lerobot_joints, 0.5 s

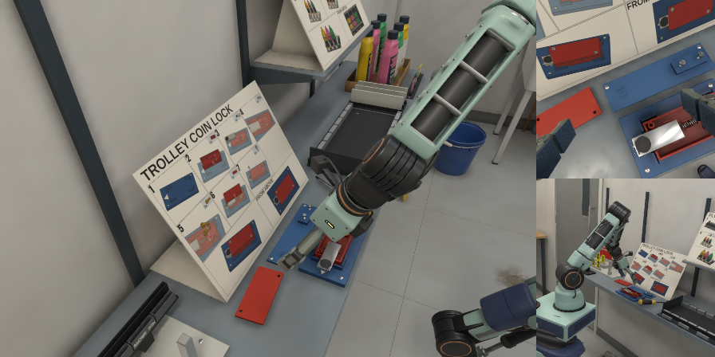R joints 34 38 51 113 99 -46 97, 591 -29 74, 42 -27 -87, -49 -87 3, 138. Torso joints 305. Camera 585 472 615, 11 -78 -61, -99 -12 -3
{"j1.pos": 34.1, "j2.pos": 38.1, "j3.pos": 50.8, "j4.pos": 113.1, "j5.pos": 98.6, "j6.pos": -45.8, "j7.pos": 97.3, "grip.pos": 100, "t1.pos": 305.3}

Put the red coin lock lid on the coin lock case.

{"j1.pos": 28.1, "j2.pos": 49.9, "j3.pos": 52.7, "j4.pos": 98.5, "j5.pos": 102.1, "j6.pos": -46.5, "j7.pos": 77.9, "grip.pos": 100, "t1.pos": 305.4}
